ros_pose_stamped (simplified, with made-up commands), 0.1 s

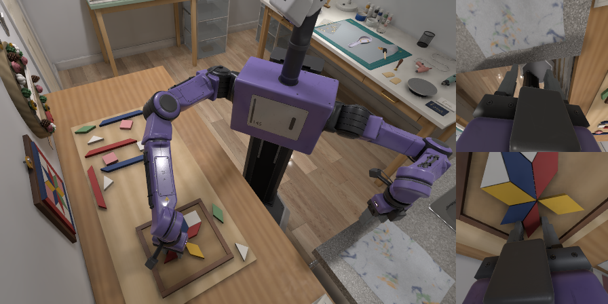R 617 -164 41, 0 0 -100, -11 99 0, 40. L 330 390 187, 0 0 -100, 53 -85 0, 55. Base. Camera 863 53 934, -61 -18 -77, -36 93 7
right_pose: {position: {x: 0.6173, y: -0.1638, z: 0.0411}, orientation: {x: -0.057, y: 0.998, z: 0.001, w: 0.001}}
right_gripper: {position: 0.0405}
left_pose: {position: {x: 0.3302, y: 0.3904, z: 0.1867}, orientation: {x: 0.962, y: 0.274, z: 0.000, w: 0.000}}
left_gripper: {position: 0.0551}
base: {forward: 0.0000, left: 0.0000, turn_left: 0.000}

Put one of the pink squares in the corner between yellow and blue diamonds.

right_pose: {position: {x: 0.6163, y: -0.1638, z: 0.0410}, orientation: {x: -0.056, y: 0.998, z: 0.001, w: 0.001}}
left_pose: {position: {x: 0.3301, y: 0.3903, z: 0.1868}, orientation: {x: 0.962, y: 0.274, z: 0.000, w: 0.000}}
base: {forward: -0.0001, left: 0.0000, turn_left: 0.000}
